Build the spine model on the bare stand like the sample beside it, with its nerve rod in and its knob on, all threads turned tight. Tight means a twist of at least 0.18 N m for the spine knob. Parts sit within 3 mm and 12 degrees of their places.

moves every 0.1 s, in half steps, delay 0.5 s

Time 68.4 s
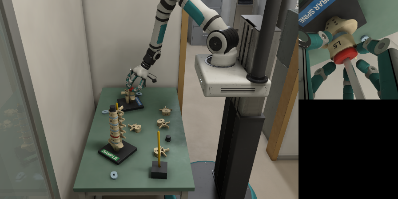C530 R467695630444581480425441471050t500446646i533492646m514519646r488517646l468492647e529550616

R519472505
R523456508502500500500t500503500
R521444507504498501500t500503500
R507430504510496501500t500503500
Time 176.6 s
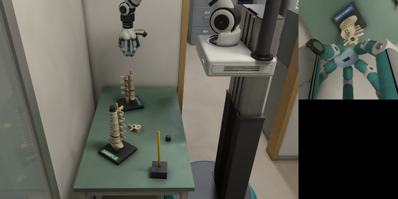C530 R466639630499600501406499466027t500473646i528491646m511515646r489514646l473490646e531507592

R502538499i491501496m498494497
R502538499l508502497
R504536499500500502500
R504530499t500508497i491501497
R502524500r502494497
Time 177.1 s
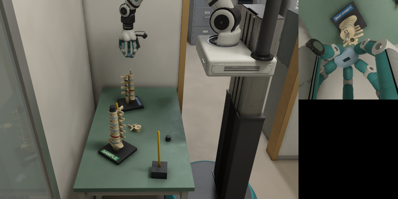C530 R466642629498600501406499466027t500473646i528491646m512515646r489515646l473491646e530508593

R502520500
R502518499
R502514499
R502510500
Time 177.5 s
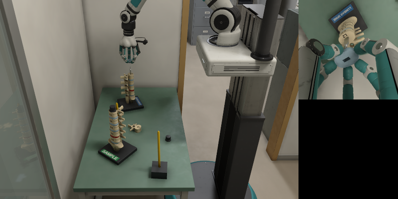C530 R466650629497600500406498465027t500473646i528491646m512515646r489515647l473491646e527512595

R502508500
R502506500
R502506499
R502506499
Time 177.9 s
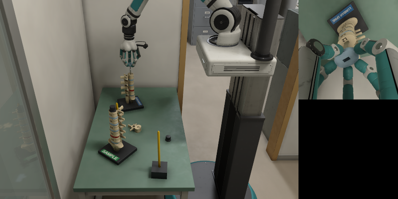C530 R466656629497600500406497465027t500473646i528491646m512515646r489515646l473491646e524515596

hold
R502500500
Rm499495498r501494498l508501497
hold
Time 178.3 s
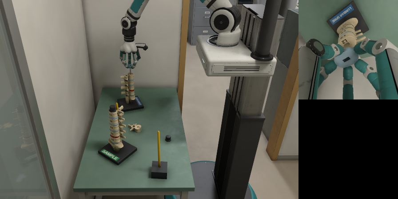C530 R466658629497600500406497465027t500473646i528491646m512515646r489515646l473491646e523516597

hold
R500504500
R500510500500498498500
R502514500
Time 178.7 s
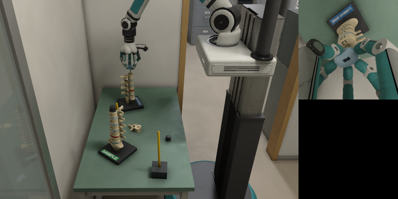C530 R466659629497600500406497465027t500473646i528491646m512515646r489515646l473491646e523517597

R502516499
R502520499
R502526499
R502526499
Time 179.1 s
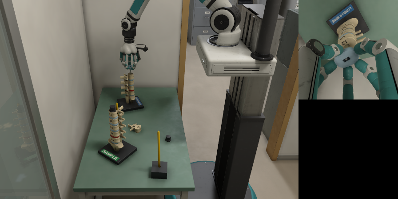C530 R466660629497600500406498465027t500473646i528491646m512515646r489515647l473491646e523517597

R502522500
R502516500
R502510499
hold
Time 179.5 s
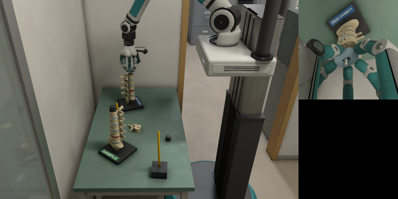C530 R466664629498600500407498464027t500473646i528491646m512515646r489515647l473491646e521520598

hold
Rt500506498i493501498m499496498r501495498l506500498
R502496500t500502499i498501499m499499499r500498499l502500499
Rt500499500i501500500m500501500r500501500l499500500
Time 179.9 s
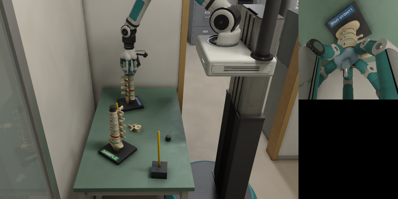C530 R466669629498600500407498464027t500473646i528491646m512515646r488515647l473491646e518523600

hold
Rt500499500i501499500m501500500r499501500l499500500
Rm501501500r499501500
Rt500497500i503499500m502502500r498502500l497499500
Rt500494500i506498500m505507500r495507500l494498500
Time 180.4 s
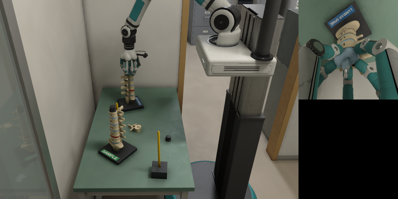C530 R466669629498600500407498464028t500473647i528491646m512516646r488515647l472490646e518523600

Rt500491500i510497500m509513500r491512500l491497500
Rt500489500i512496500m510514500r489515500l489497500
Rt500489500i512496500m510514500r490514500l488497500
Rt500488500i512496500m509512500r491513500l488496500
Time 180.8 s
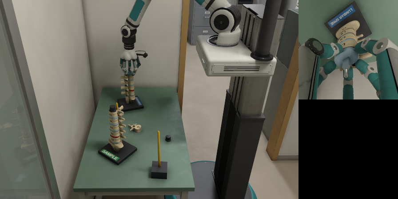C530 R466669629498600500407498464031t500471647i530491646m512517646r488516647l471490647e518523600

Rt500489500i512496500m508511500r492511500l488496500
Rt500489500i511496500m507510500r493510500l489496500
Rt500494500i507498500l493498500
Ri503499500l497499500
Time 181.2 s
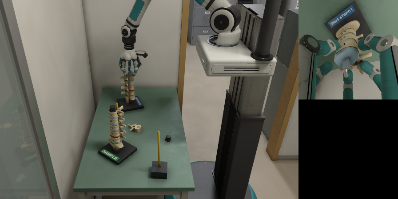C530 R466669629498600500407498464053t500462647i538488646m520527646r480526647l463488647e518523600

R502494499i499500500l501500500
R502480499l502501500
R502464499500500502500i498501500
R503452497503498505500i498501500
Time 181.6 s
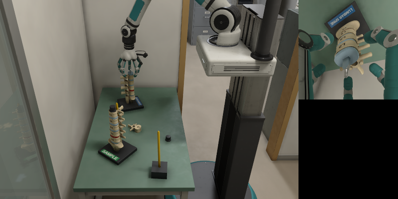C530 R466669629498600500407498464082t500450647i550484646m528539647r472539647l451484647e518523600

R502446492506494510500
R502452484510488517500
R505460474514482524500
R506464460519476530500
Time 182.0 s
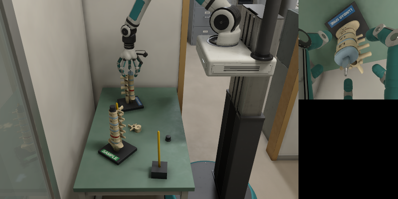C530 R466668629498600500407498464093t500446647i554482646m532544646r468544647l447483647e519522599

R506466446523470533500
R503474424525464531500
R504486406526458529500
R506506390527452525500
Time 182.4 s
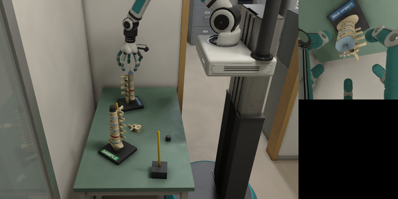C530 R466657628490599505409493459093t500446647i552483646m532544646r468544647l448483647e525513595

R510526381526450521500
R519548385525448515500
R525560393527448509500
R534568399528450503500
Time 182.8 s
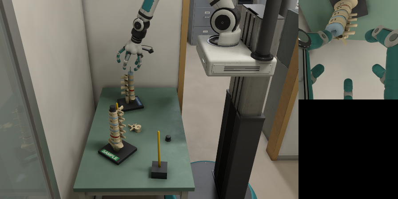C530 R466650616466593516424482438093t500446647i552483646m532544646r468544647l448483647e533503586

R541574405533452500500
R547580413538452497500
R551584422543456493500
R550584434546462491500
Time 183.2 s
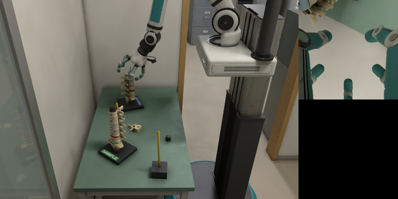C530 R467655591446582516455488412093t500446647i552483646m532544646r468544647l448483647e527505576

R547582446546466489500
R543574460542474490500
R536566472533482492500
R527558484522488493500
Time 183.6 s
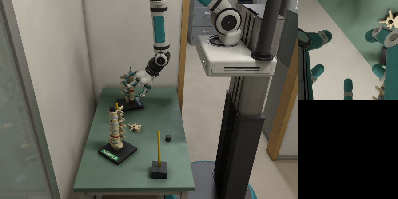C530 R475672570440579516491512401093t500446647i552483646m532544646r468544647l448483647e511521561

R517548492514494495500
R509526498
hold
hold
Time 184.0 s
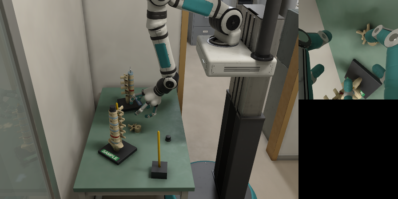C530 R485690558441576527517545412093t500446647i552483646m532544646r468544647l448483647e504542535

hold
R502498500500498500500
R500498502
R500498502500500500500
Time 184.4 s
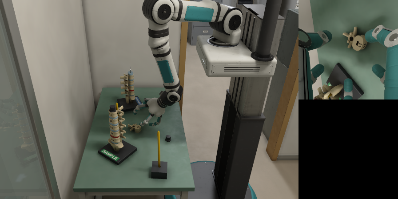C530 R489700556442574533524554419093t500446647i552483646m532544646r468544647l448483647e504554525

R501498502
hold
hold
Rt500497500i498500500m499499500r501499500l498499500
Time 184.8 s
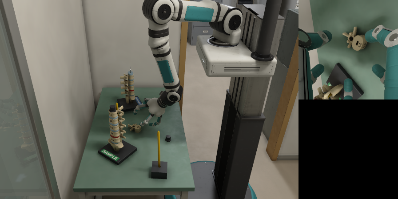C530 R489700555442574532524554419093t500446647i552483646m532544646r468544647l448483647e504554525

Rt500482500i494502500m494492502r503496500l484495499
Rt500489502m496494503l488496501
Rt500491501m491487498l490497500
Rt500494501m490486496l494498501
Rt500493501m490486496l495498501
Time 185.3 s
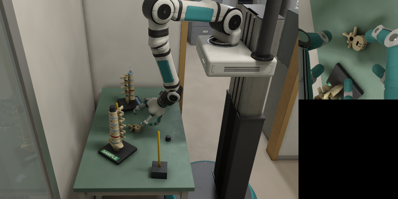C530 R489700556442574533524554419093t500446647i552483646m532544646r468544647l448483647e504554525

Rt500493501m490487494l495498501
Rt500493500m490487493l495498500
Rt500492499m491487492l494498500
Rt500491499m491488492l494498500
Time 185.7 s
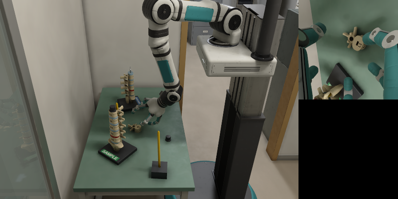C530 R489700556442574533524554419091t500432648i547485646m525535647r471540647l436479647e504554525

Rt500492499m492488491l495498500
Rt500493499m492489490l495498500
Rt500492498m492490489l495498499
R499500504t500493498m493490489l495498499
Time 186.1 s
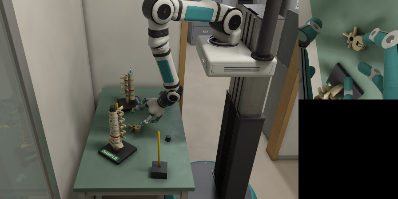C530 R489700556442574533524554419083t500423649i547485646m513518640r471540647l429477648e504554525

R487514511m494491488l494498499
R475528518500498500500m494492487
R467542525m494493487l496499499
R464552526500498502500m495493487
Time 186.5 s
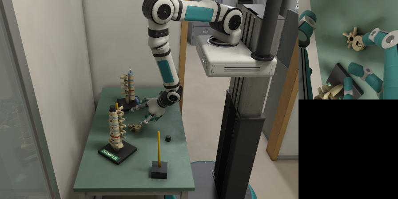C530 R489700556442574533524554419079t500413648i547485646m503505630r471540647l422474648e504554525

R472554520m496494487l499500500
R484550513m496494488
R495542505m496495490
R500532502m496495491
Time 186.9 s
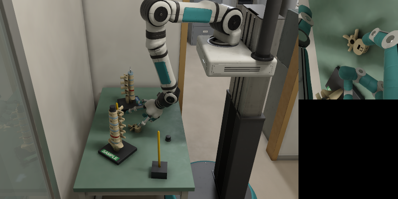C530 R484704558442574532525554420084t500407646i547485646m496494615r471540647l416472647e502557529

R500522502
R501516502m499498496
R501512502
R502508500
